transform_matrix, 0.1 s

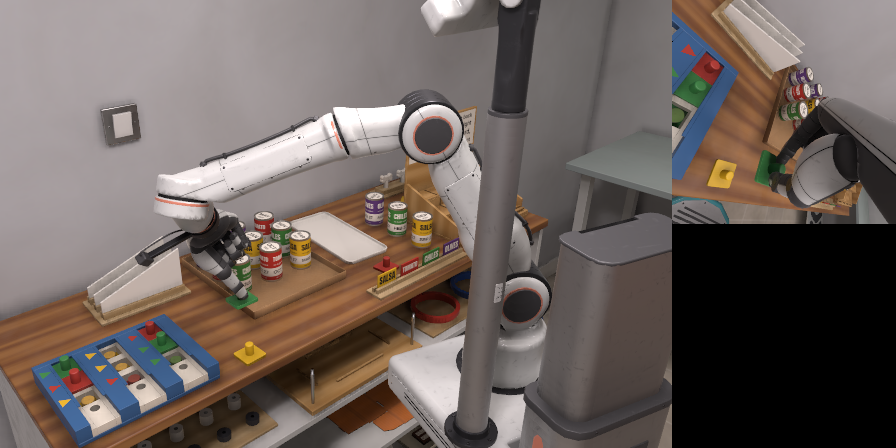R 359 434 152, -13 -46 -88, 99 -4 -13, 4, tips 21 48 176, 23 82 178, 10 65 89, -14 61 79, -31 59 72. Base. Camera -713 709 820, 82 -38 -44, -42 -91 0
matrix: -0.025 0.991 -0.133 0.359 0.889 -0.039 -0.457 0.434 -0.458 -0.130 -0.880 0.152; gripper: 0.004; thumb: 0.021 0.048 0.176; index: 0.023 0.082 0.178; middle: 0.010 0.065 0.089; ring: -0.014 0.061 0.079; little: -0.031 0.059 0.072
base: 0.000 0.000 0.000

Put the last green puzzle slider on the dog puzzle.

matrix: -0.032 0.993 -0.111 0.322 0.901 -0.019 -0.433 0.480 -0.432 -0.114 -0.895 0.128; gripper: 0.000; thumb: 0.022 0.057 0.174; index: 0.024 0.073 0.175; middle: 0.009 0.065 0.089; little: -0.030 0.059 0.073
